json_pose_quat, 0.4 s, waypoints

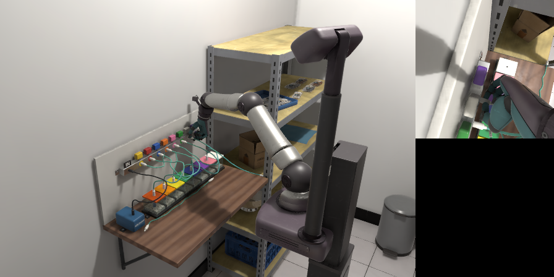R 724 -235 1069, 42 61 -67, -10 -71 -70, 0, tips 15 37 106, 18 56 108, 7 45 62, -10 43 55, -22 42 51. Base. Camera -328 1154 1854, 51 -76 -41, -83 -56 0
{"arm": {"position": [0.724, -0.235, 1.069], "rotation": [0.362, -0.906, 0.126, -0.179], "gripper": 0.000, "thumb": [0.015, 0.037, 0.106], "index": [0.018, 0.056, 0.108], "middle": [0.007, 0.045, 0.062], "ring": [-0.010, 0.043, 0.055], "little": [-0.022, 0.042, 0.051]}, "base": [0.000, 0.000, 0.000]}

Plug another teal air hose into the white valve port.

{"arm": {"position": [0.725, -0.235, 1.071], "rotation": [0.362, -0.906, 0.125, -0.180], "thumb": [0.015, 0.036, 0.106], "index": [0.018, 0.056, 0.109], "middle": [0.007, 0.045, 0.063], "ring": [-0.010, 0.042, 0.056], "little": [-0.022, 0.041, 0.051]}}
